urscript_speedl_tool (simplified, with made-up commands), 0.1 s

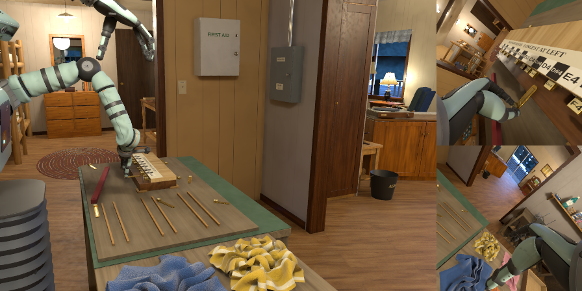R -194 -15 750, 0 100 0, 92 0 40, 81, tips 13 -10 103, 18 89 104, 3 90 105. L -377 446 1370, -8 100 -3, 40 0 -91, 1, tips 14 -29 105, 13 -50 106, 5 -37 57. Base. Camera 506, 0 23 97, 100 -1 0

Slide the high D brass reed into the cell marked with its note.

right: speedl(in_tool([0.000, 0.000, 0.000, 0.00, 0.00, 0.00]), a=5)
right: rq_move(0)
right: set_thumb([0.000, 0.000, 0.000])
right: set_index([0.000, 0.000, 0.000])
right: set_middle([0.000, 0.000, 0.000])
left: speedl(in_tool([0.042, 0.000, -0.003, 0.00, 0.00, 0.00]), a=5)
left: rq_move(255)
left: set_thumb([0.000, 0.000, 0.000])
left: set_index([0.000, 0.000, 0.000])
left: set_middle([0.000, 0.000, 0.000])
set_base([0.000, 0.000, 0.00])
